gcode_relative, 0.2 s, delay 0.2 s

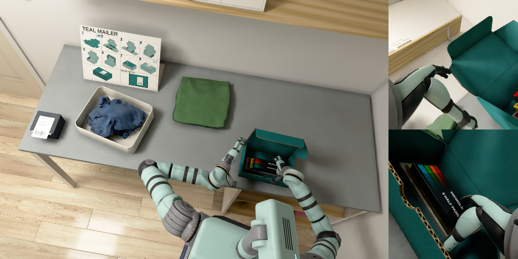R 513 -99 16, 0 0 -100, 93 38 0, 81, tips 12 -18 100, 18 97 100, 3 97 101. L 484 114 148, 73 -21 -65, -66 4 -75, 81, tips 16 20 98, 19 -99 99, 3 -98 100. Base. Camera -120 177 1496, 42 11 -90, 36 -93 5

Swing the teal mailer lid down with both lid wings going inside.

T1 G91 G1 X-5.3 Y-5.7 Z44.5 A1.7 B-1.3 C-0.5 S80.6
T1 M100 (thumb) 1.0 0.9 0.7
T1 M100 (middle) -0.2 -1.8 0.3
T2 G91 G1 X-2.4 Y2.4 Z1.0 A-0.4 B0.7 C-0.6 S80.6
